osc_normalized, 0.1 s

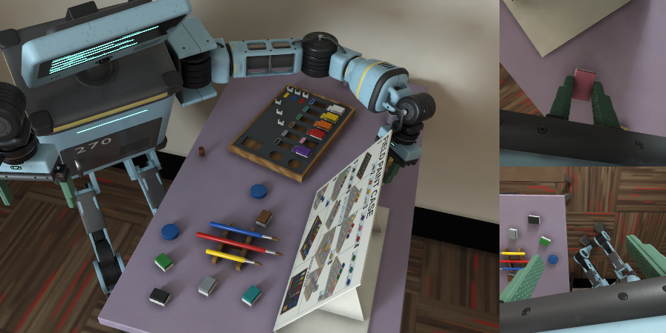R 404 -201 325, 0 0 -100, -52 -85 0, 110. L 480 594 57, 0 -24 -97, -100 0 0, 25. Base. Camera 1156 -157 1060, -62 33 -71, 47 88 -1

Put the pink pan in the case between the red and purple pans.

[0.000, 0.000, 0.000, 0.000, 0.000, 0.000, -1.00, -0.087, 0.035, 0.079, -0.005, 0.001, -0.113, 1.00, 0.000, 0.000, 0.000]
